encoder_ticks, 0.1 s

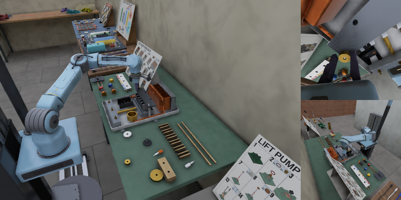R joints -59 72 -82 82 39 102 157, 609 230 102, 1 -1 -100, -49 -87 0, 35. Torso joints 456. Base. Camera 284 -844 772, 30 77 -57, 92 -38 -3
1378,2865,1115,2978,2488,3209,3836,35,456,0,0,2048

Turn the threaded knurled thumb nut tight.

1378,2864,1118,2979,2489,3205,3827,41,456,0,0,2048
